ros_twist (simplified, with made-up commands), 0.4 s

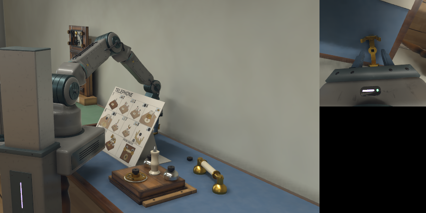R 653 -172 38, -1 1 -100, 36 93 0, 50. Base. Camera -1191 -728 606, 94 26 -23, 27 -96 2

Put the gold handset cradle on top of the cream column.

twist: {linear: {x: -0.002, y: 0.000, z: -0.049}, angular: {x: 0.00, y: 0.00, z: 0.00}}
gripper: {position: 0.050}
cmd_vel: {linear: {x: 0.000, y: 0.000}, angular: {z: 0.000}}
